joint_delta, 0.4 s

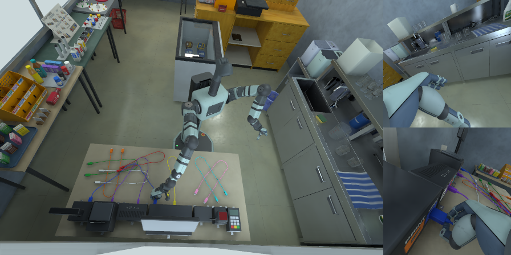R joints 101 22 -39 60 3 -24 109, 495 -669 28, 40 -21 -89, -57 -82 -7, 0, tips 13 35 89, 17 42 90, 6 37 53, -8 36 47. L joints 142 11 20 127 60 5 97, 461 314 135, 42 0 -91, 0 -100 0, 81, tips 13 10 103, 18 -89 104, 3 -89 105, -11 -90 102. Torso joints 688. Base. Camera 754 -704 1336, -43 35 -83, 48 87 12

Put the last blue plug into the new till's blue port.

R503484477532475527521501t503510494i502488492m500500500 L496500499501499505503500 T503
